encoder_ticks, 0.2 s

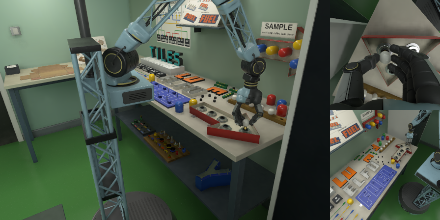R joints 43 41 17 113 -23 30 -140, 588 -290 92, 0 1 -100, -65 76 1, 27, tips 0 -25 176, 30 21 178, 0 25 179, -30 19 177. Torso joints 700. Camera -162 -1074 630, 34 84 -42, 92 -39 -4
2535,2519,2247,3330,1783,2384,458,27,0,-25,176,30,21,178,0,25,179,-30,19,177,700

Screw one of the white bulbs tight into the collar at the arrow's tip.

2532,2525,2243,3330,1779,2377,461,12,0,-23,175,30,22,178,0,19,177,-30,20,178,700
